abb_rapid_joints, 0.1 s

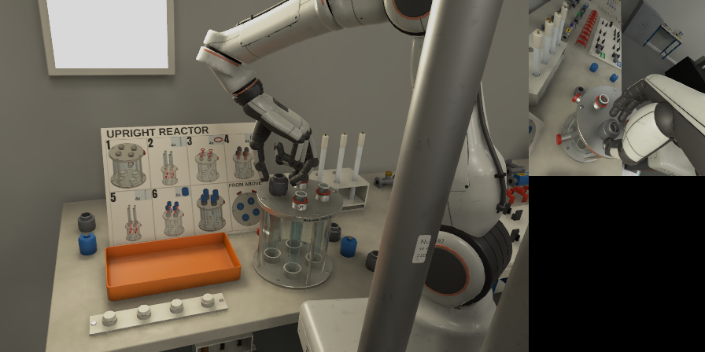R joints -39 13 103 -62 113 104, 458 184 238, 0 1 -100, -12 -99 -1, 45, tips 20 34 176, 34 99 178, 9 100 177, -14 57 93, -30 56 82. Torso joints 494. Base. Camera -405 374 642, 89 -16 -42, -15 -99 7
MoveAbsJ [-38.7,12.8,102.5,-61.6,113.2,103.7], vmax, fine, tool0;
g_MoveTo 44.8;
Set_thumb [20.5,33.6,176.1];
Set_index [33.6,99.4,177.9];
Set_middle [8.7,99.9,177.5];
Set_ring [-13.8,57.4,92.6];
Set_little [-30.5,55.7,82.4];
Set_torso [493.9];
Set_base [0.0,0.0,0.0];

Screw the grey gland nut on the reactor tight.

MoveAbsJ [-42.0,4.8,112.4,-63.6,97.7,95.0], vmax, fine, tool0;
g_MoveTo 45.8;
Set_thumb [20.6,33.4,176.1];
Set_index [33.6,99.3,177.9];
Set_middle [8.6,99.6,177.4];
Set_ring [-13.8,57.3,92.8];
Set_little [-29.8,55.8,83.5];
